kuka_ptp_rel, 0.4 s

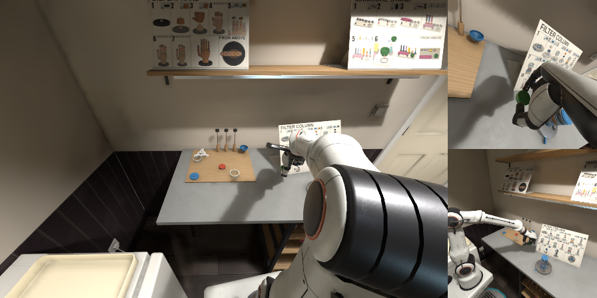R joints 30 -3 118 -14 32 1, 541 -267 1017, 1 0 -100, 82 -57 1, 22, tips 24 37 155, 24 95 156, 9 64 89, -14 61 80, -31 59 72. Torso joints 469. Base. Camera 28 141 1553, 81 -14 -57, -17 -99 0

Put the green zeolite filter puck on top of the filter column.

PTP_REL {A1 13.70, A2 2.85, A3 -5.23, A4 20.93, A5 4.71, A6 -34.99}
GRIP(6.6)
